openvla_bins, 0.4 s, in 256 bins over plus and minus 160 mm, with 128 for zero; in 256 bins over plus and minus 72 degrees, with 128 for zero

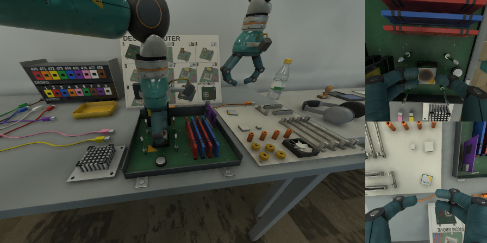R 194 -128 417, 0 83 55, -99 7 -10, 31, tips 0 -24 129, 12 24 131, -12 24 131. L -57 34 316, -1 84 55, 13 54 -83, 27, tips 0 24 130, 12 -21 131, -12 -20 131. Base. Head -8 33. Camera 235, 0 -84 -54

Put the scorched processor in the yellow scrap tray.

128 139 134 128 135 133 63 128 128 128 128 128 128 128 128 128 128 111 118 128 128 128 26 128 126 127 128 129 127 128 129 127 128 128 128 128 128
